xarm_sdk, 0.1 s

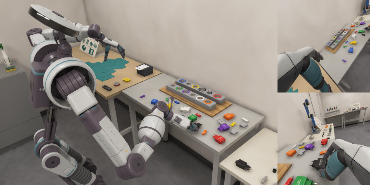R 703 -321 20, 70 0 -71, 0 -100 0, 21, tips 21 30 153, 23 88 155, 9 54 82. L 535 397 325, 0 1 -100, -97 26 0, 119, tips 22 14 152, 30 -130 154, 6 -130 154. Base. Camera -148 -1252 1008, 40 77 -50, 86 -51 -9
right.set_servo_cartesian([703.0, -320.7, 19.9, 180.0, -44.6, -0.2])
right.set_gripper_position(149)
right.move_thumb(20.9, 29.6, 153.1)
right.move_index(22.9, 87.6, 154.7)
right.move_middle(9.0, 54.2, 82.0)
left.set_servo_cartesian([535.0, 397.2, 325.1, 179.8, 0.2, -104.9])
left.set_gripper_position(850)
left.move_thumb(21.5, 13.6, 151.9)
left.move_index(29.9, -129.6, 153.6)
left.move_middle(5.8, -130.1, 154.5)
base.move(0.0, 0.0, 0.0)

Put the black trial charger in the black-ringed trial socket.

right.set_servo_cartesian([703.0, -320.6, 24.5, 179.9, -44.6, 0.0])
right.set_gripper_position(43)
right.move_thumb(23.2, 53.9, 147.0)
right.move_index(26.2, 63.4, 148.5)
right.move_middle(9.0, 54.3, 79.4)
